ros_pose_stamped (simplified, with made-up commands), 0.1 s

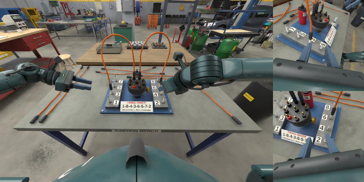R 441 -134 184, 61 18 -77, 42 -90 12, 40. L 474 244 169, 25 -83 -50, -95 -30 2, 40. Base. Head 0 43. Camera 112 0 465, 73 0 -68, 0 -100 0
right_pose: {position: {x: 0.4412, y: -0.1343, z: 0.1844}, orientation: {x: -0.915, y: -0.223, z: -0.335, w: 0.017}}
right_gripper: {position: 0.0397}
left_pose: {position: {x: 0.4743, y: 0.2444, z: 0.1694}, orientation: {x: 0.699, y: -0.510, z: 0.400, w: 0.302}}
left_gripper: {position: 0.0397}
base: {forward: 0.0000, left: 0.0000, turn_left: 0.000}
head: {pan: 0.001, tilt: 0.750}

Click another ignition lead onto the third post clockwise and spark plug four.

right_pose: {position: {x: 0.4282, y: -0.1985, z: 0.1693}, orientation: {x: -0.930, y: -0.286, z: -0.233, w: -0.014}}
left_pose: {position: {x: 0.4477, y: 0.2359, z: 0.1697}, orientation: {x: 0.705, y: -0.502, z: 0.403, w: 0.298}}
base: {forward: 0.0001, left: 0.0002, turn_left: 0.000}
head: {pan: -0.001, tilt: 0.750}
